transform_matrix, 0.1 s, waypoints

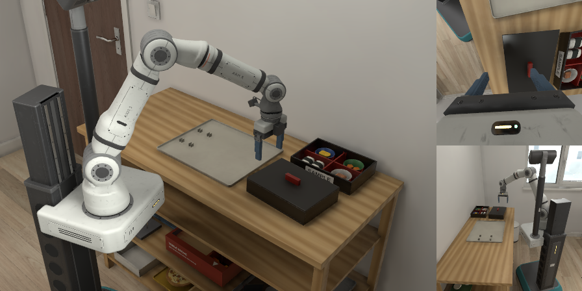R 500 309 203, 1 0 -100, 39 92 0, 93. Base. Camera 911 -1049 1073, -34 78 -52, 92 40 0
matrix: -0.922 0.386 0.007 0.500 0.386 0.922 0.001 0.309 -0.006 0.004 -1.000 0.203; gripper: 0.093
base: 0.000 0.000 0.000

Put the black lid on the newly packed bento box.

matrix: -0.920 0.393 0.002 0.478 0.393 0.920 -0.009 0.293 -0.005 -0.008 -1.000 0.210; gripper: 0.110
base: 0.001 0.000 -0.001
